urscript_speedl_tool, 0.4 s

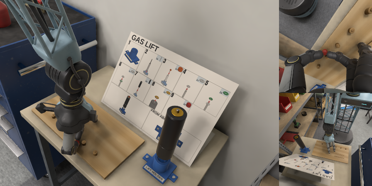R -136 606 442, 0 100 0, 12 0 99, 9, tips 0 -19 158, 30 106 171, 0 13 160, -30 106 171. Camera 1393, 7 65 76, 99 -11 0

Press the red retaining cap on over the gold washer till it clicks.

speedl(in_tool([-0.090, -0.007, -0.146, -0.03, -0.05, -0.46]), a=5)
rq_move(255)
set_thumb([0.000, 0.000, 0.000])
set_index([0.000, -0.010, 0.006])
set_middle([0.000, 0.000, 0.000])
set_ring([0.000, -0.010, 0.006])
